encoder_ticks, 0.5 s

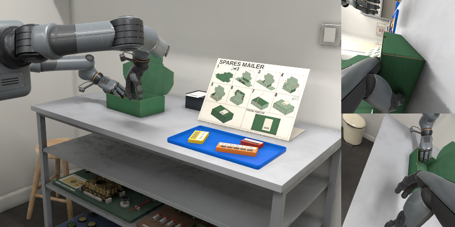R joints 75 81 -82 97 -68 56 137, 531 -216 941, -4 -23 -97, 40 89 -23, 63, tips 16 7 124, 27 86 125, 6 86 124, -16 86 121. L joints 52 32 -39 56 106 -48 -110, 754 105 831, 62 -25 -75, 16 97 -19, 4, tips 14 -36 122, 24 -56 123, 6 -58 123, -14 -59 121. Torso joints 621. Base. Camera -569 -1278 1307, 75 60 -28, 63 -78 2
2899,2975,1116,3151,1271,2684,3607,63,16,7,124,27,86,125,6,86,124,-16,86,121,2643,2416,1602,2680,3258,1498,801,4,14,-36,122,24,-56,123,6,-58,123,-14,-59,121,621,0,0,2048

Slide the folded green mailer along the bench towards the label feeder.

2899,2974,1116,3150,1272,2684,3606,63,17,7,124,27,86,124,6,86,124,-16,87,121,2648,2405,1609,2658,3259,1495,781,0,18,-56,114,23,-46,119,6,-53,122,-14,-54,120,620,0,0,2048
